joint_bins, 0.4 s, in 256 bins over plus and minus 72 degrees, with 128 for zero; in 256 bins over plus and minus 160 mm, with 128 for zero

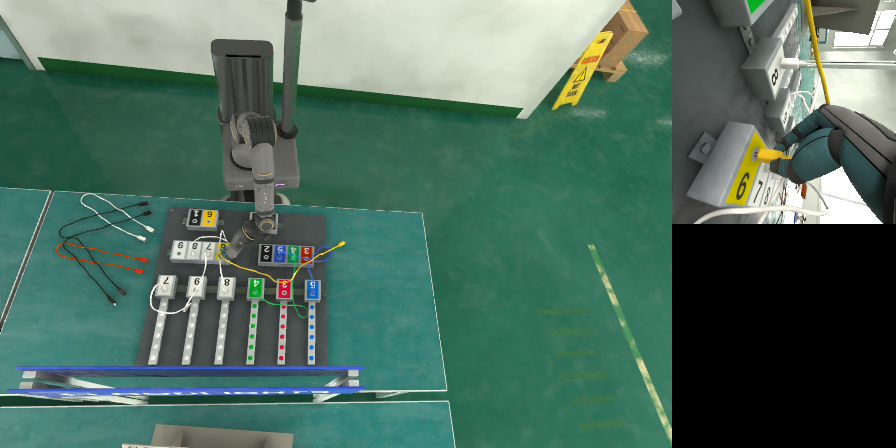R joints -13 38 -6 121 -89 50 101, 437 -116 63, -26 -62 -74, 89 -46 7, 0, tips 9 31 104, 13 49 106, 5 38 53. Torso joints 584. Base. Camera 1003 18 1366, -44 20 -88, 14 98 15

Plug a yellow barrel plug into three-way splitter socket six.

128 125 124 143 87 123 150 1 128 128 128 128 127 127 128 128 128 128 128 128 128
